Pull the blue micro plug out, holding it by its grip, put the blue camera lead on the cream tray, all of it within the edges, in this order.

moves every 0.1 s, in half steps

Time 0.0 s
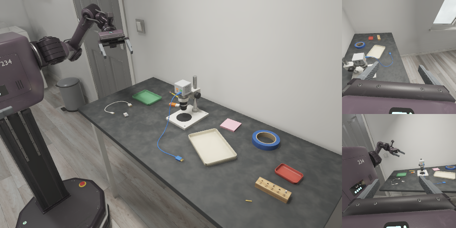C533 R366584409552507585584513448110e261613365 L438583508536550421410498457110e356596576

R498500500 L498498500500500500460
L500504494500500500460
L504514484500500500460
L510526468500498500460
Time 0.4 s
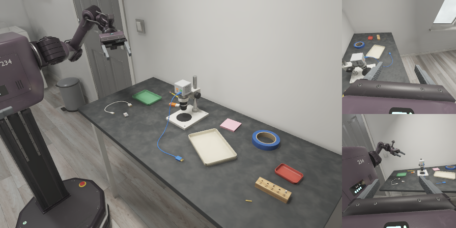C533 R366584409552507585584513448110e261613365 L439586505536550422410498457082e356596576

L516538452500498500460
L524550440500494502460
L534560432500488504500e528518496
R496498502 L544566430500478508500e542510498
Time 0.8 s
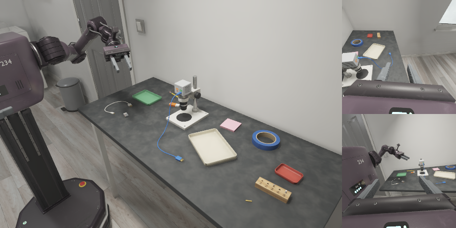C533 R366584409552507585584513448110e261613365 L447598491540551424413495451039e361600575

L554566432502470512500e556494504
L564562442502460516500e574478506
L570556454502450520500e592464504
L572548470502444522500e606454496
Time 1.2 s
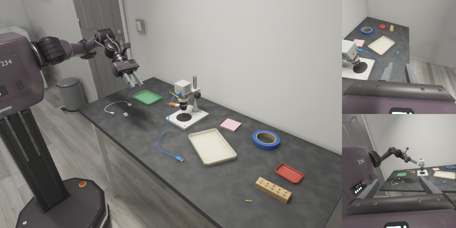C533 R366584409552507585584513448110e261613366 L462612479554559440434485426034e377595576

L570538484502442522500e614446484
L566528496502440522500e618442470
L564522506502440522500e618440454
L560516512504442524500
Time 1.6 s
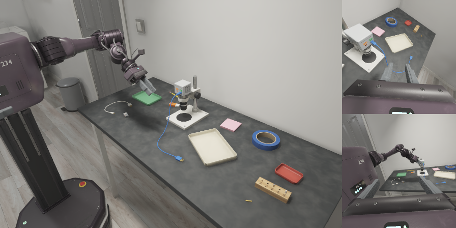C533 R366584409552507585584513448110e261613366 L477619479563571468476478405034e402583570

L556510516504442524500
L542504516502452518500
L524500512502468510500
L512496510502480506500
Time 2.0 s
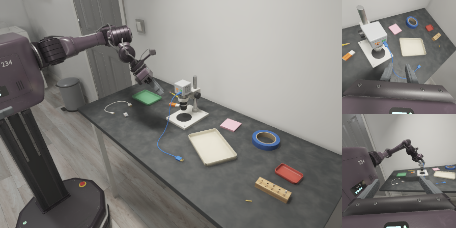C533 R366584409552507585584513448110e261614365 L485620481561579488508479403034e418574559

L510498508500486506500
L510500506500486506500
L512502506502486506500e520480476
Re498490498 L510502502502486506500e518468478
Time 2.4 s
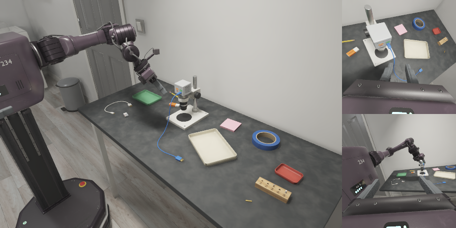C533 R366583409552507585584513448110e261613366 L488620483557582495519480404034e423571555

R498500500e496496498 L510500506500486506500e514458478
Re506506498 L524494520500470512500e522432462
L542492534502448520500e530402436
L544492536504444522500e530406420
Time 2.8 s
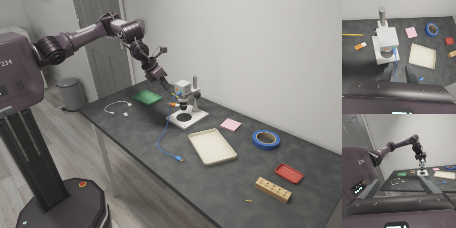C533 R366584410552507585584513448110e261613366 L495620487547588509547484413034e427558547

L534498528504452522500e524428420
L524494520502464514500e516450436
L514492514500476508500e510470456
L504496508500488504500
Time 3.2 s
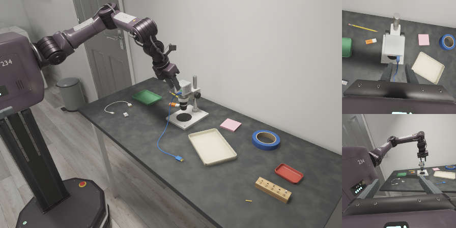C533 R366584409552507585584513448110e261613366 L500620491534592521568491427034e431547534

hold
L498498500
hold
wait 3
L494496502
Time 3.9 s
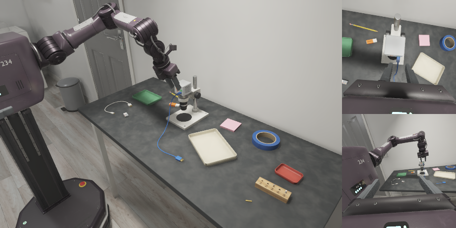C533 R366584409552507585584513448110e261613366 L500620491534592521568491427034e431546533

hold
hold
L502510504504500504500
L506526508508500508500
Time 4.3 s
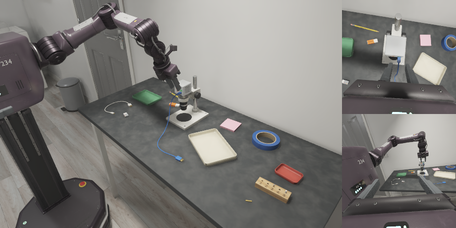C533 R366584410552507585584513448110e261613366 L500621492532592523568494427034e431546532

L508534510508500508500
L508534510506500506500
L506530510504500504500
L504524510
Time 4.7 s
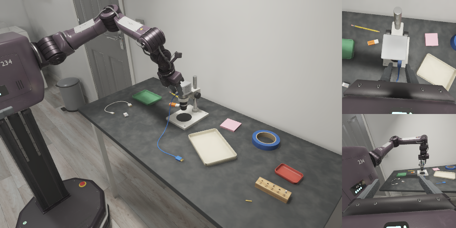C533 R366584409552507585584513448110e261613366 L502629494528592527568500427034e434548527

L502512506
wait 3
L496498500500500500466
hold
hold
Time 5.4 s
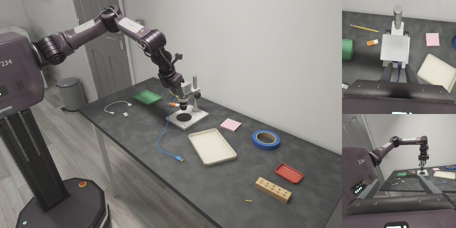C533 R366584409552507585584513448110e261613366 L503630494528592527568500427034e434549527

hold
hold
hold
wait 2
L494498500
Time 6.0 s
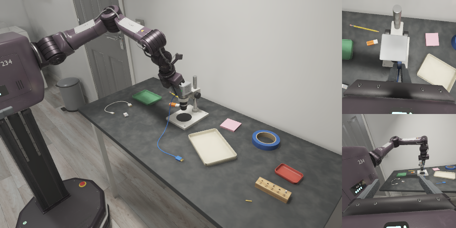C533 R366584409552507585584513448110e261613366 L503630494528592527568500427010e434549527

L488498494500498498500
L480498488e498492494
L474498482498500500500
L470498480494500496500
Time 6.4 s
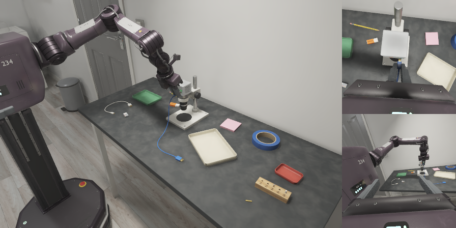C533 R366584410552507585584513448110e261613366 L500630492529592527569499427010e434548527

L474496478488500490500
L482498484490500490500
L492498494
L498498498498500500500
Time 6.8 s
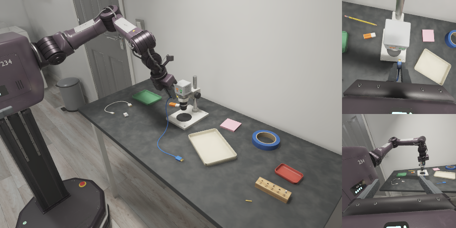C533 R366584410552507585584513448110e261613366 L497630488535591521568491428010e432549532

hold
hold
L496498502
L498490498502502498500
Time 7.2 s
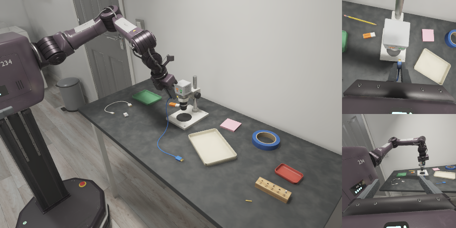C533 R366584409552507585584513448110e261613366 L497630488534592521568491428010e432549532

L504478488502506496500
L510458470504512490500
L516436454506520486500
L518420444506526484500e494460466
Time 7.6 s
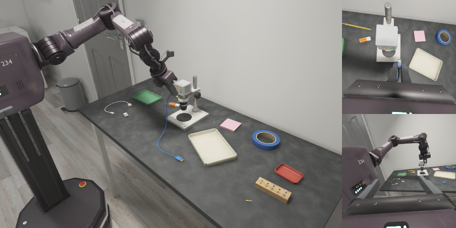C533 R366584410552507585584513448110e261613366 L500621482542589520560489421010e432546529

L522412438508528480500
L522408436508528478500
L522408434508530478500
L524406434508530478500
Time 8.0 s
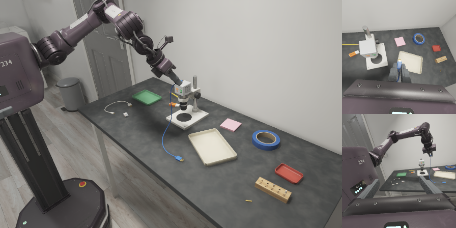C533 R366584409552507585584513448110e261613366 L505602467559580514539487409010e430537522

L524406434508530480500
L524406432508530480500
L522406432508530478500
L522406432508530478500
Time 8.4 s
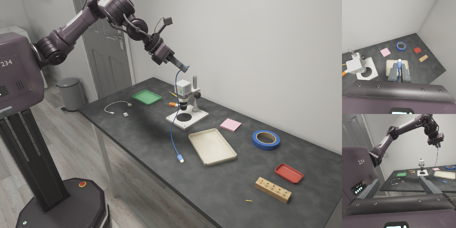C533 R366584409552507585584513448110e261613366 L511581452573569503515489402010e427531516

L522406434508530478500e500494474
L526412436506530480500e504502476
L536422442506528482500e506504472
L542434454506522484500e508508470
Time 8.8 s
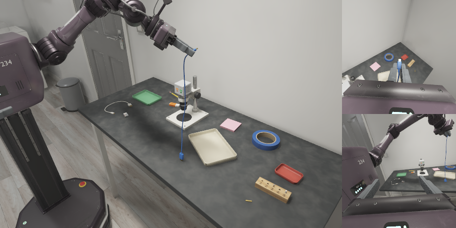C533 R366584409552507585584513448110e261613366 L518562437581557490491494401010e427530510

L542454470504516488500e510512474
L544472482502512490500e512516478
L546482490500508492500e510518476
L548488496500506494500
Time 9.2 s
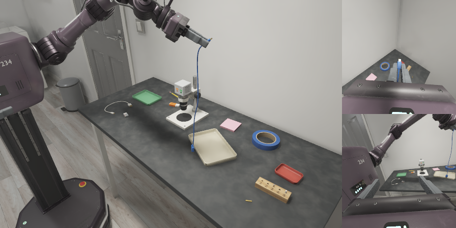C533 R366584409552507585584513448110e261613366 L528555432584552483482498402010e429532505

L548492498502506496500
L550496500502506496500e512520466
L550498502e510524464
L550500504500502498500e506522452
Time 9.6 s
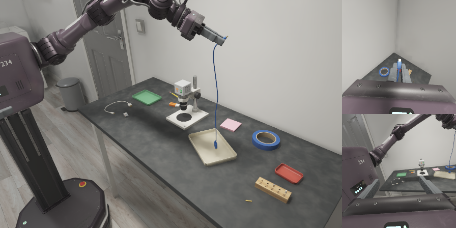C533 R366584409552507585584513448110e261613366 L540554432584550480478499403010e431536498

L548500502500504496500
L542498502
L536498502500502498500
L522498502500502498500
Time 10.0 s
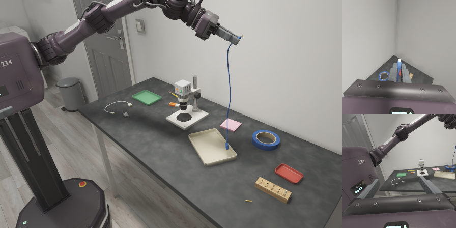C533 R366584409552507585584513448110e261613366 L551554432584549479475500403010e431540486

hold
hold
hold
hold
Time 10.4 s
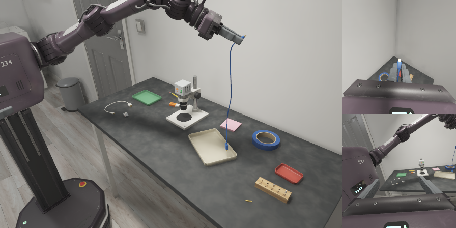C533 R366584409552507585584513448110e261613366 L552554432585548478475500403010e431541484

hold
hold
L492502504
hold
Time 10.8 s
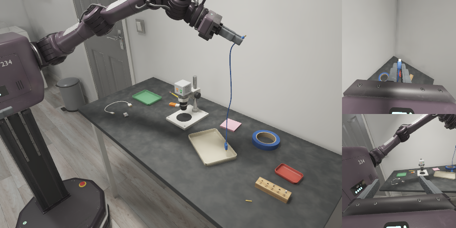C533 R366584409552507585584513448110e261613366 L552554432585548478475500403010e432541485

hold
hold
hold
hold
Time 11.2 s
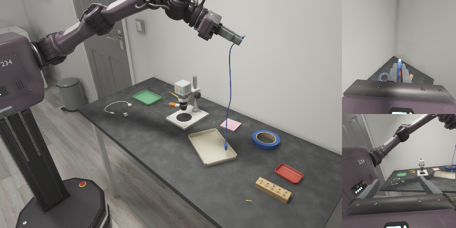C533 R366584409552507585584513448110e261613366 L552554432585548478475500403010e432541486

L492514504502500506500
L488528506504502512500
L482534506504502514500e498520476
L476534510504500512500e508516506
